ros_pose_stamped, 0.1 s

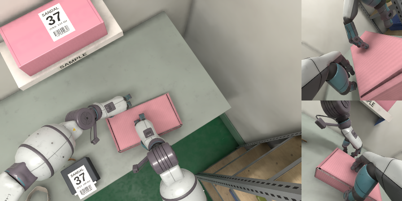R 513 -419 110, 0 0 -100, 99 -12 0, 79, tips 22 10 153, 30 108 155, 6 110 154. L 687 -388 70, 24 -20 -95, 6 98 -19, 23, tips 21 -36 153, 30 -80 155, 6 -80 154. Base. Camera 392 -375 1245, 21 -12 -97, -49 -87 0
right_pose: {position: {x: 0.5132, y: -0.4189, z: 0.1104}, orientation: {x: 0.750, y: 0.662, z: -0.001, w: 0.002}}
right_gripper: {position: 0.0788}
right_thumb: {thumb_x: 0.0216, thumb_y: 0.0098, thumb_z: 0.1528}
right_index: {index_x: 0.0299, index_y: 0.1079, index_z: 0.1549}
right_middle: {middle_x: 0.0058, middle_y: 0.1102, middle_z: 0.1543}
left_pose: {position: {x: 0.6868, y: -0.3880, z: 0.0704}, orientation: {x: 0.017, y: 0.988, z: -0.097, w: 0.122}}
left_gripper: {position: 0.0232}
left_thumb: {thumb_x: 0.0213, thumb_y: -0.0361, thumb_z: 0.1531}
left_index: {index_x: 0.0299, index_y: -0.0798, index_z: 0.1548}
left_middle: {middle_x: 0.0058, middle_y: -0.0795, middle_z: 0.1542}
base: {forward: 0.0000, left: 0.0000, turn_left: 0.000}

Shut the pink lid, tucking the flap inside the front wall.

right_pose: {position: {x: 0.5110, y: -0.4191, z: 0.1140}, orientation: {x: 0.751, y: 0.660, z: -0.013, w: -0.016}}
right_gripper: {position: 0.0685}
right_thumb: {thumb_x: 0.0216, thumb_y: 0.0160, thumb_z: 0.1528}
right_index: {index_x: 0.0299, index_y: 0.1047, index_z: 0.1541}
right_middle: {middle_x: 0.0057, middle_y: 0.1041, middle_z: 0.1552}
left_pose: {position: {x: 0.6937, y: -0.3748, z: 0.0936}, orientation: {x: 0.013, y: 0.988, z: -0.097, w: 0.122}}
left_gripper: {position: 0.0321}
left_thumb: {thumb_x: 0.0213, thumb_y: -0.0320, thumb_z: 0.1531}
left_index: {index_x: 0.0298, index_y: -0.0838, index_z: 0.1548}
left_middle: {middle_x: 0.0058, middle_y: -0.0839, middle_z: 0.1542}
